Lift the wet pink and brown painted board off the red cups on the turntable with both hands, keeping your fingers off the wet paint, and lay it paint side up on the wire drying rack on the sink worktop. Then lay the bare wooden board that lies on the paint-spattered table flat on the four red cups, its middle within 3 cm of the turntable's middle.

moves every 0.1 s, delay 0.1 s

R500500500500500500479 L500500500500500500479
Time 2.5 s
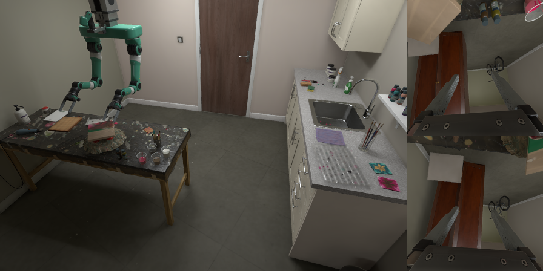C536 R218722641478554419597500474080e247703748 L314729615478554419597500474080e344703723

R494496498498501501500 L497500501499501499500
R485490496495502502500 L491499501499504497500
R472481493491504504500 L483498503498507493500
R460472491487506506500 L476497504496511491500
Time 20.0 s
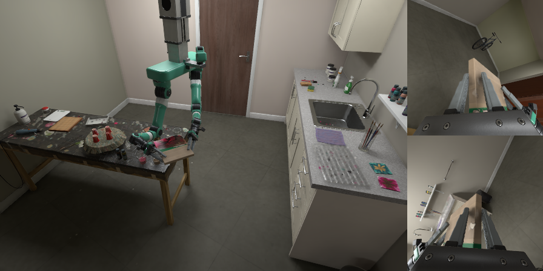C536 R439746521583533455454585477029e405744602 L478746541485533407453415477029e482729660

B572520530
B569520529
B567519529
B565518528
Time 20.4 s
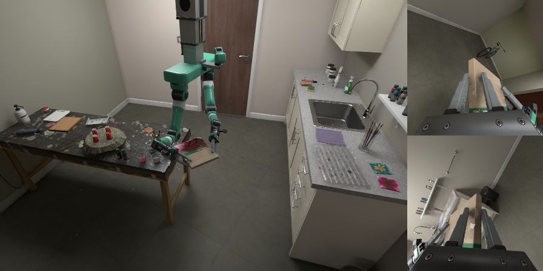C536 R481746510587533463456585473029e441744588 L518745534493533406455415473029e512729653

B562517526
B558516524
B555515523
B552514522
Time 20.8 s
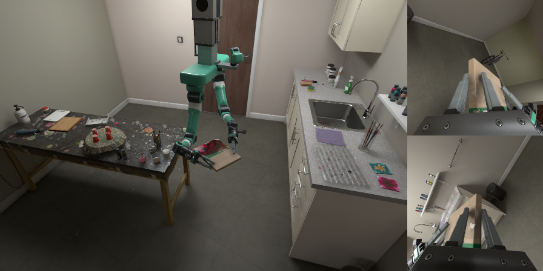C536 R517746505589533469458585470029e472744579 L553745530500533406457415470029e538729649

B548513520
B543512518
B539511516
B534510515
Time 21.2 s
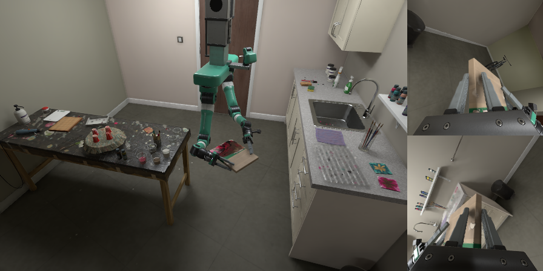C536 R545746502591533474460585467029e497744574 L579745530505533406459415467029e559729647

B530508513
B525506511
B520505508
B515504506
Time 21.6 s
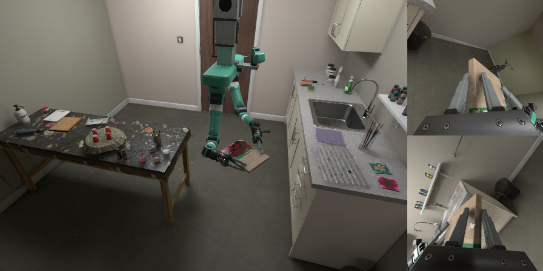C536 R562746501592533477461585466029e513744571 L596745530509533406460415466029e572729647

B510503504
B505501502
hold
hold
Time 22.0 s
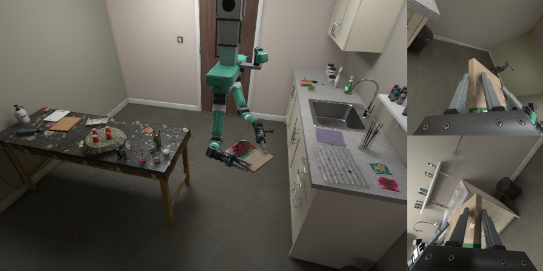C536 R568746501592533478461585466029e519744570 L601745530509533406461415466029e577729647

hold
hold
hold
B503498503
B510495512
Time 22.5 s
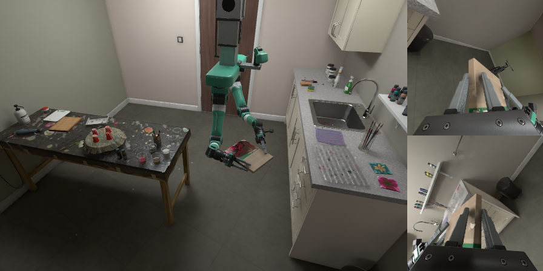C536 R567746501592533478461585466029e519744570 L600745530509533406461415466029e577729647

B520490523
B530485535
B539481545
B547478554
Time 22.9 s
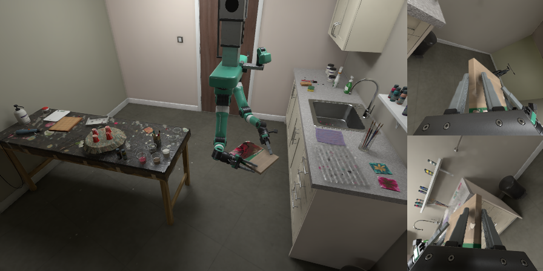C536 R581746497593533483463585463029e529744563 L612746528515533407463415463029e582729643

B554475562
B560473568
B564471573
B566470575
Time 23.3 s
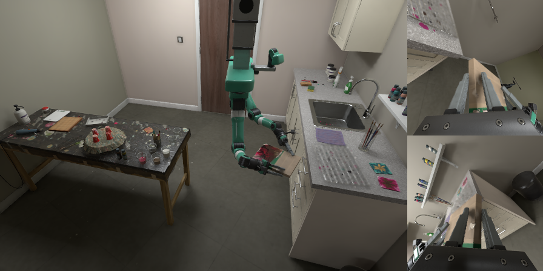C536 R623746490594533499470585458029e561744546 L649746526530533411469415458029e601729634

B567470576
B566471575
B563472573
B559473568
